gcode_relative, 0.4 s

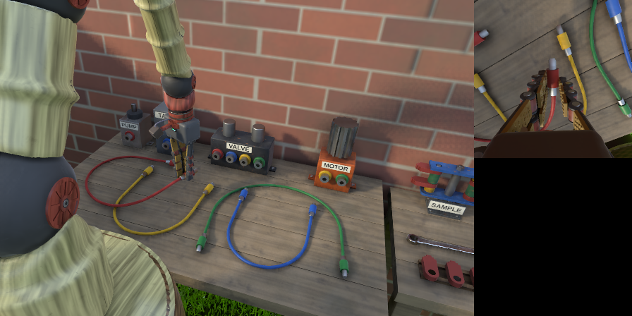R 590 69 93, 4 -1 -100, -43 -90 0, 18. Base. Camera -181 -309 693, 81 24 -54, 31 -95 4

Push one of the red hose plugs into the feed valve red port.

G91 G1 X75.5 Y-27.9 Z-17.4 A-0.2 B0.1 C20.2 S9.3
